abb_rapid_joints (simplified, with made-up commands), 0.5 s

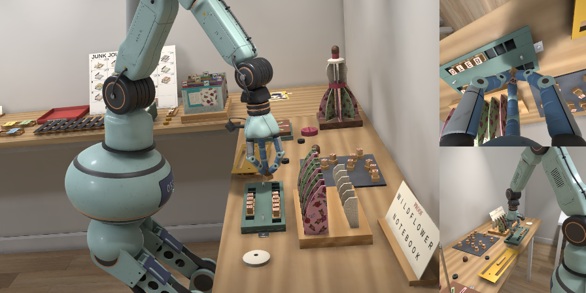R joints 26 18 116 6 34 -72, 376 -197 82, 4 -4 -100, 75 67 1, 11, tips 0 -12 147, 13 6 147, -12 6 146. Torso joints 228. Base. Camera 525 -1549 604, -18 93 -31, 98 16 -11
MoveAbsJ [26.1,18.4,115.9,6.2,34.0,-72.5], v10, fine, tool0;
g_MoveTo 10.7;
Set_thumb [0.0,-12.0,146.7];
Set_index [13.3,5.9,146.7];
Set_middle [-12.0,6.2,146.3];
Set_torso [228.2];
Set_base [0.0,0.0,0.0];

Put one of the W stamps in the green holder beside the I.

MoveAbsJ [39.6,26.0,104.1,12.2,40.3,-126.5], v300, fine, tool0;
g_MoveTo 0.0;
Set_thumb [0.0,-10.3,146.0];
Set_index [3.7,3.5,142.2];
Set_middle [-2.3,4.3,141.8];
Set_base [0.1,-0.1,0.0];
